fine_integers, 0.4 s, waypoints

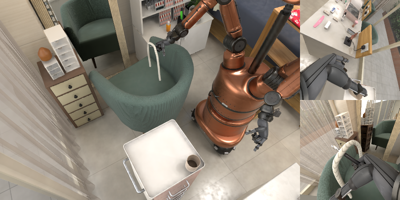R 497 -378 975, 71 47 -52, 35 -88 -32, 50, tips 14 -25 96, 19 38 45, 4 37 42, -10 36 43. L 438 387 1049, 98 4 -20, 17 -71 68, 61, tips 13 11 103, 13 -89 104, 5 -36 62, -8 -34 56. Camera 1000 491 1971, -25 -49 -84, -87 49 -3
49650,-37783,97470,-23878,-2452,-11916,5008,1406,-2541,9628,1878,3792,4496,424,3663,4200,-1009,3595,4332,43773,38683,104917,19655,8433,16252,6090,1298,1058,10314,1275,-8944,10365,475,-3640,6228,-842,-3400,5554

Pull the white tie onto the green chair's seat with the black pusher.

49134,-39888,96732,-23759,-3023,-11628,4956,1482,-2539,9623,1893,3894,4395,424,3801,4199,-1021,3723,4310,43793,38638,104906,19654,8435,16252,6105,1299,1089,10363,1288,-8849,10383,571,-3560,6173,-843,-3400,5564
